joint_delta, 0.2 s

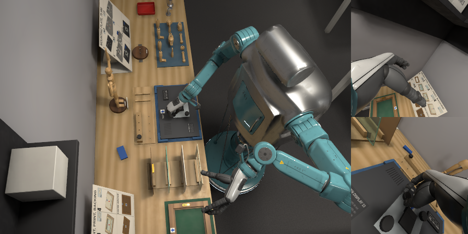R joints -4 31 -25 114 0 -63 43, 381 -237 53, -1 0 -100, 100 -9 -1, 6, tips 7 31 125, 25 59 126, 7 45 69. L joints -16 120 45 125 65 -72 156, 510 310 608, 79 -37 -49, -37 -92 11, 96, tips 15 12 123, 21 -106 124, 4 -106 125. Torso joints 392. Base. Camera 705 472 1591, -19 -40 -90, -92 38 3

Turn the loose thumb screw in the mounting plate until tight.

R500502503499500500500494t511513496i494489496m500500499 L500502501500501499501500 B500500500
